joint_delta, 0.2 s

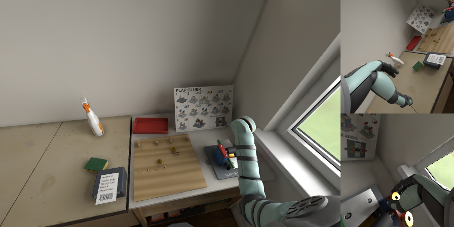R joints 14 18 33 103 21 -118 90, 373 -561 839, 0 0 -100, 9 -100 0, 18, tips 17 24 103, 21 53 106, 2 57 107. L joints -14 87 45 123 129 -90 26, 359 380 1119, 0 0 -100, -87 50 0, 64, tips 13 -1 104, 17 -78 106, 3 -77 105. Torso joints 264. Base. Head -22 36. Camera 130 -32 1399, 68 -30 -66, -37 -93 4

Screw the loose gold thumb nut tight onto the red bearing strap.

R499500502500501498499503t499499500i499501499m500502499 L501502497498499502499500t500500500m500500500 B500500500 E501500
